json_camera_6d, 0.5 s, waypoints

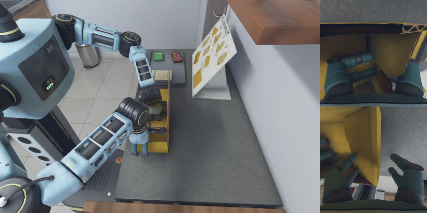R -65 138 678, 4 56 83, -8 83 -55, 73, tips 19 -45 131, 19 44 131, -19 44 131, -19 -44 131. L -19 22 862, 7 31 95, 5 -95 31, 0, tips 19 8 110, 19 -6 105, -19 -4 105, -19 11 110. Base. Camera 1494, -4 -69 -72
{"right": {"position": [-0.065, 0.138, 0.678], "rotation": [0.996, 0.046, -0.082, -0.083, 0.830, -0.551], "gripper": 0.073, "thumb": [0.019, -0.045, 0.131], "index": [0.019, 0.044, 0.131], "middle": [-0.019, 0.044, 0.131], "ring": [-0.019, -0.044, 0.131]}, "left": {"position": [-0.019, 0.022, 0.862], "rotation": [-0.996, -0.029, 0.086, 0.055, -0.950, 0.309], "gripper": 0.000, "thumb": [0.019, 0.008, 0.110], "index": [0.019, -0.006, 0.105], "middle": [-0.019, -0.004, 0.105], "ring": [-0.019, 0.011, 0.110]}, "base": [0.000, 0.000, 0.000]}

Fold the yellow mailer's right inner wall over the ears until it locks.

{"right": {"position": [-0.063, 0.148, 0.681], "rotation": [0.995, 0.035, -0.089, -0.087, 0.721, -0.687], "gripper": 0.072, "thumb": [0.019, -0.044, 0.130], "index": [0.019, 0.044, 0.131], "middle": [-0.019, 0.044, 0.131], "ring": [-0.019, -0.045, 0.131]}, "left": {"position": [-0.018, 0.024, 0.869], "rotation": [-0.996, -0.032, 0.083, 0.056, -0.948, 0.313], "gripper": 0.000, "thumb": [0.019, -0.003, 0.100], "index": [0.019, 0.006, 0.099], "middle": [-0.019, 0.005, 0.098], "ring": [-0.019, -0.005, 0.097]}, "base": [0.000, 0.000, 0.000]}
